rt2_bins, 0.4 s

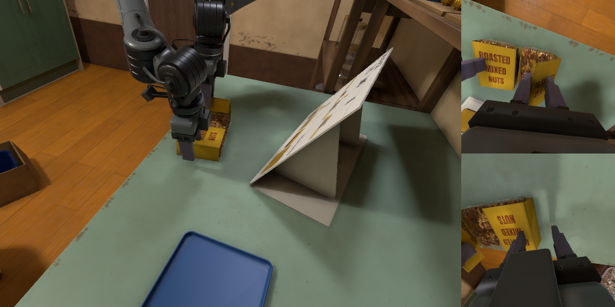R 349 -146 47, -20 13 -97, 81 -54 -24, 54. L 217 -58 91, 0 0 -100, -83 55 0, 31. Base. Camera 825 -298 432, -68 37 -63, 42 90 8

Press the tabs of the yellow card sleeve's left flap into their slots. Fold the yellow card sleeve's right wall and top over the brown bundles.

0 128 128 128 128 128 128 108 119 133 130 125 124 128 188 128 128 128
